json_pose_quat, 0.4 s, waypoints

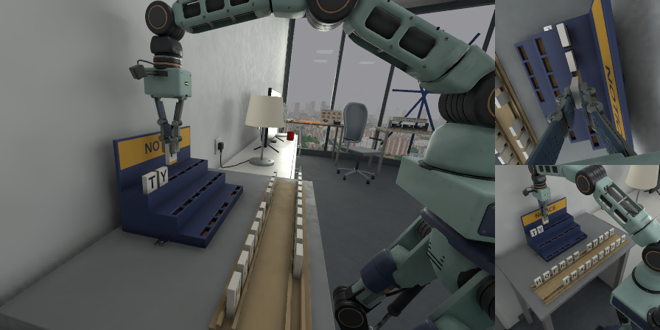R 698 31 190, -1 1 -100, 100 -2 -1, 11. Base. Camera 392 544 312, 18 -94 -28, -98 -21 6
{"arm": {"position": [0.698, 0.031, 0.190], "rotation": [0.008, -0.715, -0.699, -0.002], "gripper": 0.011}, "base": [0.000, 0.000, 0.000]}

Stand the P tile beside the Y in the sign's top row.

{"arm": {"position": [0.698, 0.031, 0.147], "gripper": 0.000}}
